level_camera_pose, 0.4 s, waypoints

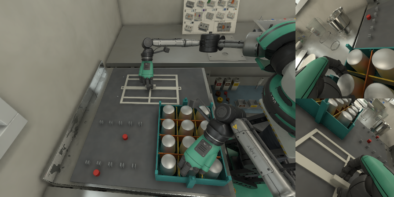R -24 592 630, 0 100 0, -9 0 -100, 19, tips 15 30 124, 24 64 125, 7 64 126, -10 40 66, -22 39 60. L 109 542 181, 0 100 -2, 77 1 64, 44, tips 16 -15 124, 24 -75 125, 7 -74 126, -10 -43 56, -22 -42 51. Base. Camera 624, -5 74 67, 100 7 0
R494648408500600500491500400019t500500500i500500500m500500500r500500500l500500500 L527636295500600498577501564044t500500500i500500500m500500500r500500500l500500500 B500500500

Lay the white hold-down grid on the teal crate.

R494649408500600500491500400000t500508500i500492500m500495500r499500500l500499500 L527636295500600498577501564049t500503500i500498500m500498500l501501500
